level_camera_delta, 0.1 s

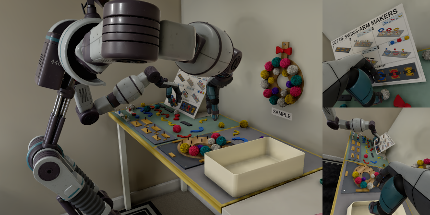R 181 360 1090, -1 100 0, 6 0 100, 49, tips 21 23 153, 33 93 154, 9 93 154. L 63 536 1875, 19 98 2, -65 14 -75, 37, tips 21 -29 153, 34 -87 154, 9 -86 155. Base. Camera 620, -1 29 96, 100 5 0

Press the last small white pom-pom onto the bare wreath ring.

R500500500500500500499t501500500i500499500m500499500 L505528497500500500492t500494500i500504500m500505500 B500500500
